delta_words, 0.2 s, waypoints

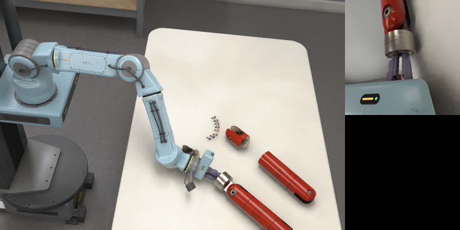R 242 1289 880, 92 24 -32, -33 91 -25, 7. Base. Camera 1317, 5 74 67, 100 -6 0

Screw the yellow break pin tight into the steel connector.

R down 2 tipaway 0 open 10 B500500500
